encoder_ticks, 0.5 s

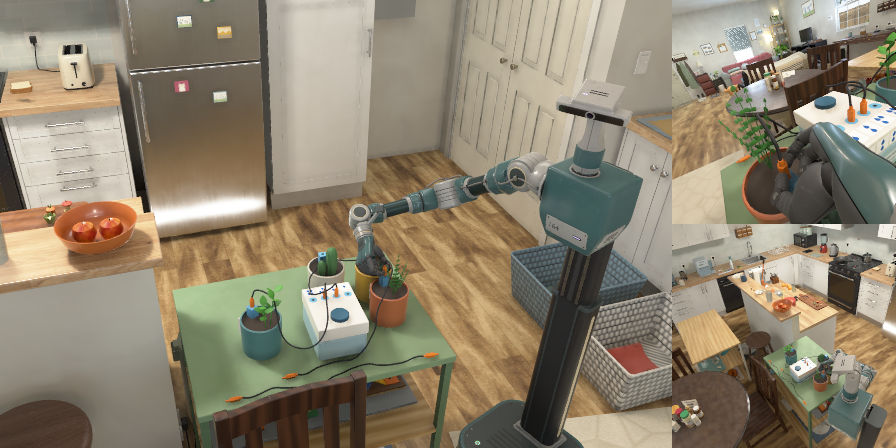R joints -2 54 8 70 120 -85 -35, 406 -380 149, -24 76 -60, 92 37 10, 0, tips 19 37 106, 19 59 109, 7 45 63, -10 43 56, -22 42 51. Torso joints 844. Base. Camera 1555 805 1374, -52 -66 -54, -79 61 2
2024,2664,2139,2840,3412,1086,1650,0,19,37,106,19,59,109,7,45,63,-10,43,56,-22,42,51,844,0,0,2048

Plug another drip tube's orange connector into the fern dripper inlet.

1996,2673,2155,2877,3396,1114,1655,1,19,36,106,18,60,109,7,45,63,-11,43,55,-22,42,51,843,0,0,2048
